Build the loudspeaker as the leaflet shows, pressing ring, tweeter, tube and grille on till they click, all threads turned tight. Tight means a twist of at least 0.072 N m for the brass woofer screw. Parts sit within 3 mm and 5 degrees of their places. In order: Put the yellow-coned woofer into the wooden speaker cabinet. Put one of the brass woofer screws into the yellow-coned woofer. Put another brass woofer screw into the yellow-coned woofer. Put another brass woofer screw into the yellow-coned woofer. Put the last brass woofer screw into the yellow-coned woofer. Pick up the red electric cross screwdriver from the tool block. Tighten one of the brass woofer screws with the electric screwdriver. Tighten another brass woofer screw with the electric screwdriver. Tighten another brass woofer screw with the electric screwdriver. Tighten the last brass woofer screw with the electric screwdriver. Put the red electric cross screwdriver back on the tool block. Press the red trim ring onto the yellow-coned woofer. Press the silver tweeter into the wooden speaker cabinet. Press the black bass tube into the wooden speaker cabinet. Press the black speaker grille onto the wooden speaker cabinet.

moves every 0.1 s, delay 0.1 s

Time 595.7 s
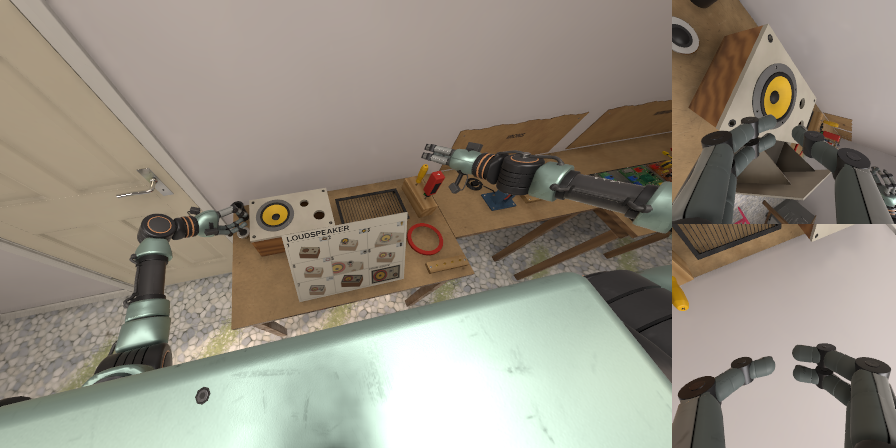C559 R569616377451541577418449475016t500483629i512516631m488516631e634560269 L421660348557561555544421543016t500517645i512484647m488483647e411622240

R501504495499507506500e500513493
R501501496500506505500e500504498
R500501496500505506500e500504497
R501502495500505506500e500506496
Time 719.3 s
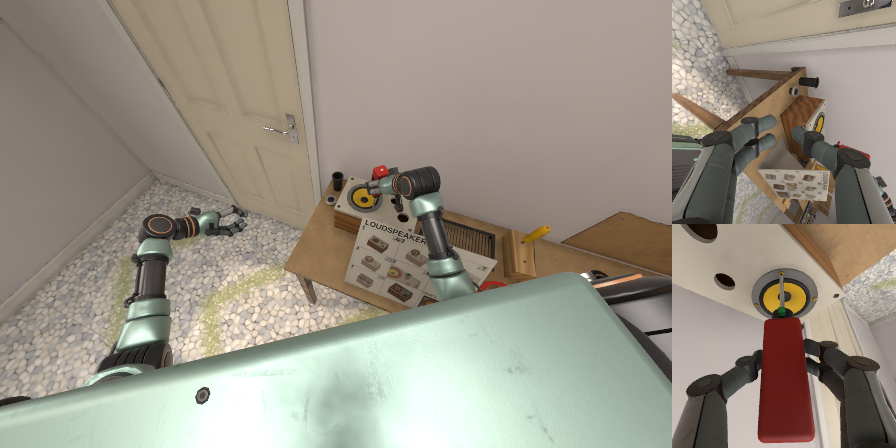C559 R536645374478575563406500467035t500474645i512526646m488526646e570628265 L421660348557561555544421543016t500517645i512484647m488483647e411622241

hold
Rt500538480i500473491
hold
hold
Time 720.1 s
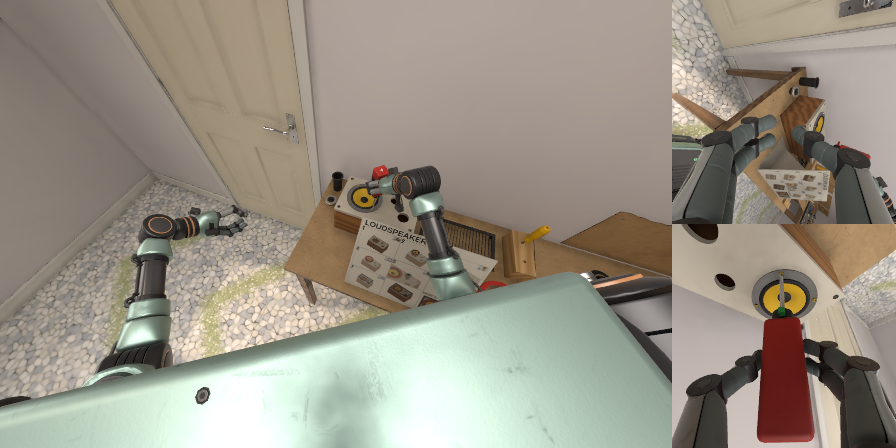C559 R536645373478575562406500467035t500474645i512526646m488526646e569627265 L421660348557561555544421543016t500517645i512484647m488483647e411622240

R502499498499500500500
R502499498500498500500
R502499498500497501500
R502499498500497501500
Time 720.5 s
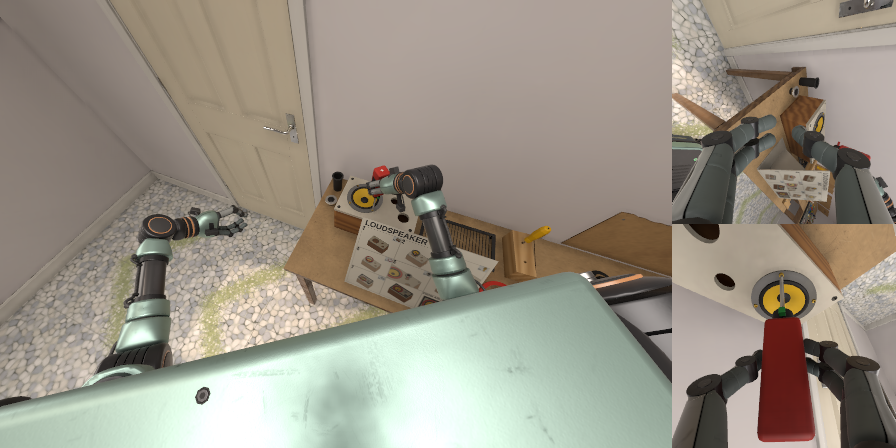C559 R537645373476576561407500463035t500474645i512526646m488526646e572627265 L421660348557561555544421543016t500517645i512484647m488483647e411622240

R501498499500498500500i500471490
hold
hold
hold
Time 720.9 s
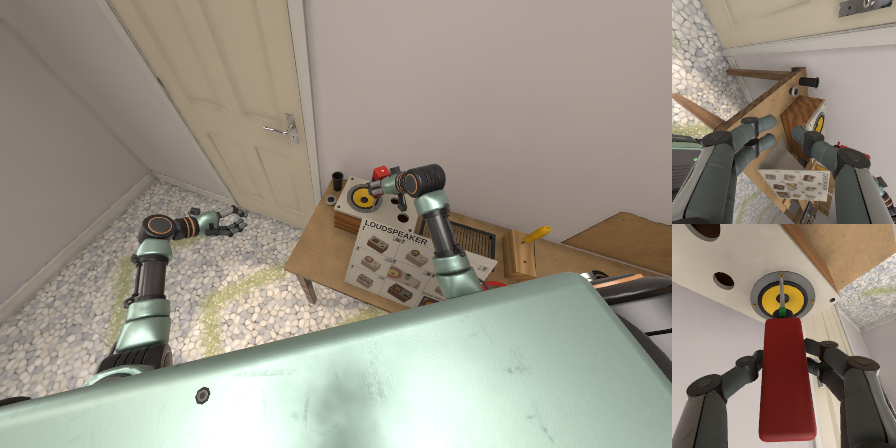C559 R537645373475576560408500461035t500474645i512527646m488527646e573627265 L421660348557561555544421543016t500517645i512484647m488483647e411622240

hold
R501493499
R501487498
R500480499
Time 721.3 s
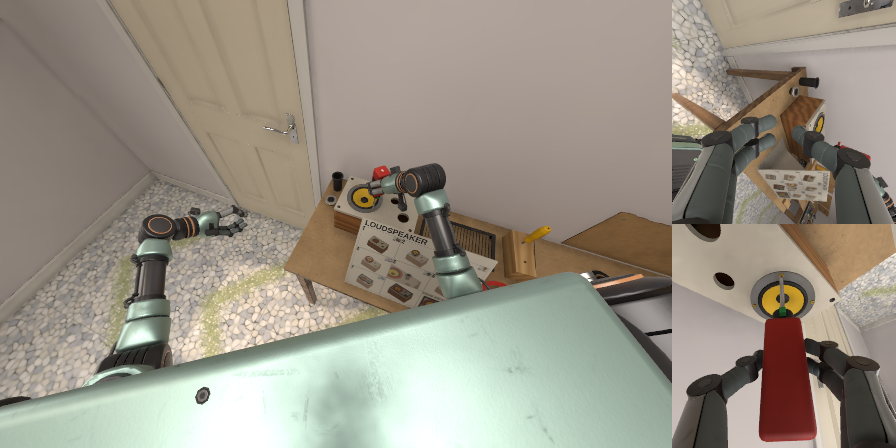C559 R537642373475576560408500462035t500475644i512527646m488527646e573626266 L421660348557561555544421543016t500517645i512484647m488483647e411622239

R502479498501502500500
R514478495501508500500
R529481490501516501500t500536481i500469488m500469488
R543488486501523501500
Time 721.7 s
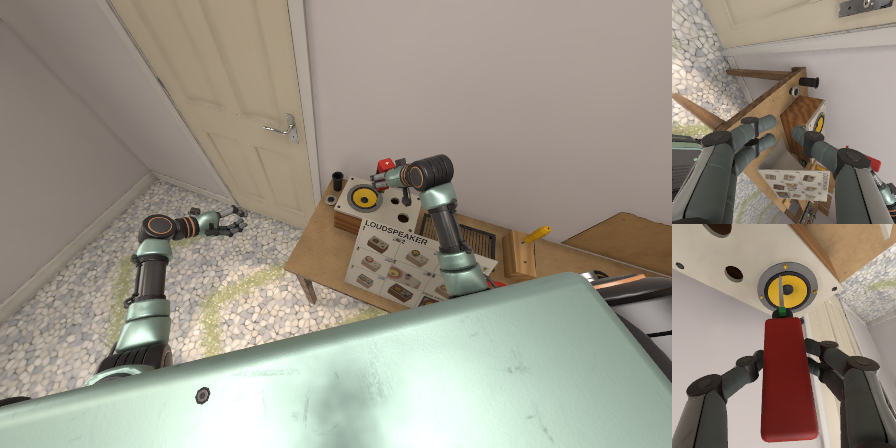C559 R545634371484575564403500477035t500475644i512527647m488527646e578625266 L421660348557561554544421543016t500517645i512484647m488483647e411622239

R551494485502528500500
R554496486501531500500
R553494488500531500500
R553496491499532500500
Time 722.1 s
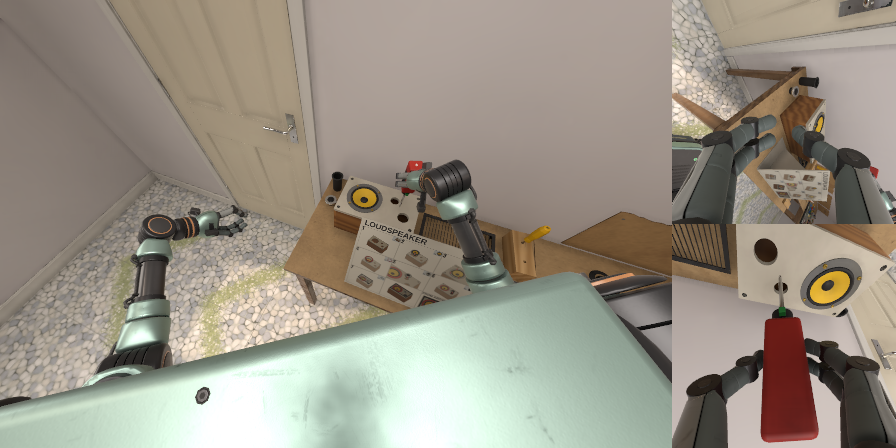C559 R565633367510574566401499515035t500475644i512527647m488527646e591621262 L421660348557561555544421543016t500517645i512484647m488483647e411622240

R551502492499532501500
R551510493499532501500
R546514493498529501500
R535513494499522501500
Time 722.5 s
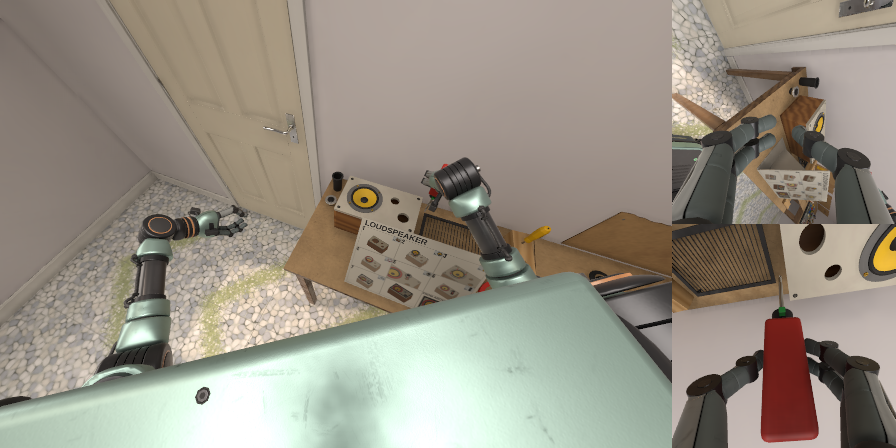C559 R587637364536576554417499556035t500475644i512527647m488527646e598617264 L421660348557561555544421543016t500517645i512484647m488483647e411622240

R522509496500515501500
R510504497500508500500
R503500498
hold
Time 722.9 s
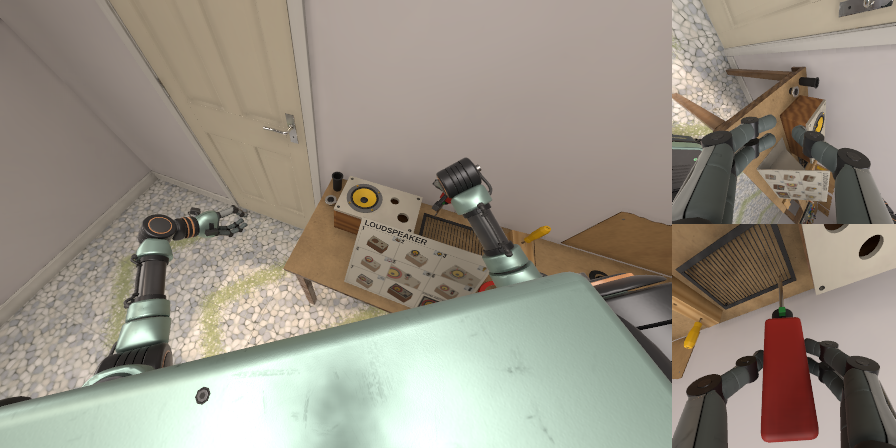C559 R593640363543576548426498568035t500475644i512527647m488527646e599616264 L421660348557561555544421543016t500517645i512484647m488483647e411622240

hold
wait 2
R499498498
R498498498
hold
